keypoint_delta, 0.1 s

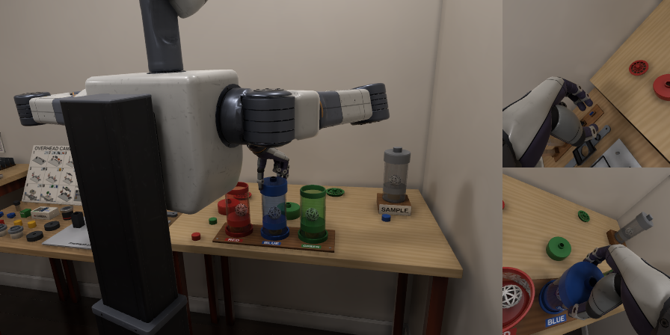R 47 381 1044, -1 100 1, 73 0 68, 79, tips 15 0 125, 24 93 126, 6 96 125, -10 43 56, -22 42 51. L -318 297 1302, 0 100 1, -49 1 -87, 32, tips 15 -24 124, 24 -70 125, 6 -70 125, -10 -40 66, -22 -39 60. Base. Camera 1391, -1 30 95, 100 5 0

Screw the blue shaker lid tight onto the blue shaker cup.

R503504502493501540510501453t502535498i498482501m500482498r500499500l501499501 L500501500503500504498500497t500500500i500500500m500499500r500500500l500500500 B500500500
